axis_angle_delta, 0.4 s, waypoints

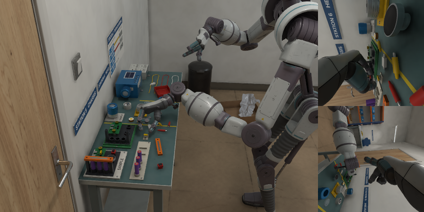R 548 -74 1103, 80 26 -55, -10 95 29, 0, tips 81 107 104, 24 70 156, 8 55 93. L 721 276 845, 14 84 -53, -99 10 -11, 13, tips 21 -35 153, 23 -81 155, 9 -54 93. Base. Camera 504 1614 1807, 10 -85 -52, -99 -11 -1

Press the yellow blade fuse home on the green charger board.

right thumb: -4.8 -5.7 -0.8; index: -0.1 0.1 -0.1; middle: 0.0 0.0 0.0
left position: -0.1 0.6 -1.5; rotation: -0.01 -0.03 1.00 1.2; gripper: 1.3; thumb: 0.0 0.0 0.0; index: 0.0 0.0 0.0; middle: 0.0 0.0 0.0
base: 0.0 0.0 0.0
